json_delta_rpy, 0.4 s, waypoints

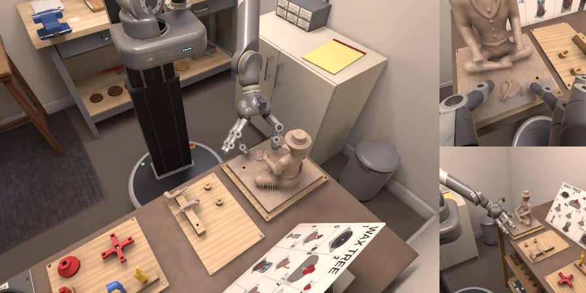R 473 209 69, 68 -16 -71, -24 -97 -1, 74, tips 0 -50 176, 30 122 160, 0 47 178, -30 122 159. Camera 950 -168 774, -58 28 -76, 44 90 -1

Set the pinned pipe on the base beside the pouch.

{"arm": {"position": {"x": -6.1, "y": -8.9, "z": 19.4}, "grip": 0.47, "thumb": {"thumb_x": 0.0, "thumb_y": 0.5, "thumb_z": 0.0}, "index": {"index_x": 0.0, "index_y": 3.6, "index_z": -3.6}, "middle": {"middle_x": 0.0, "middle_y": -0.6, "middle_z": 0.5}, "ring": {"ring_x": 0.0, "ring_y": 2.0, "ring_z": -1.8}}}
